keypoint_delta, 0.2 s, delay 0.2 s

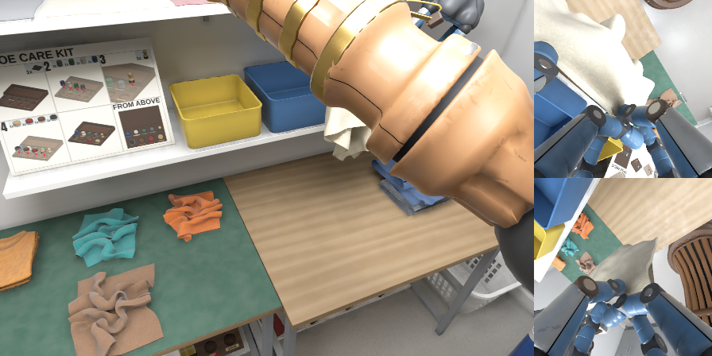R 332 296 770, -42 91 -5, 38 12 -92, 1, tips 0 -9 177, -21 0 142, -6 12 177, -47 0 179. L 185 297 709, -18 98 3, 48 11 -87, 5, tips 0 3 174, -21 0 142, 5 -22 179, -47 0 179. Base. Camera 920, 0 64 77, 100 -1 0

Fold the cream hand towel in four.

R501498498501501495498500503t500515490i500500501m506485492 L501498497497500506502501496t500494496i500500500m495513493r500500500 B509500499
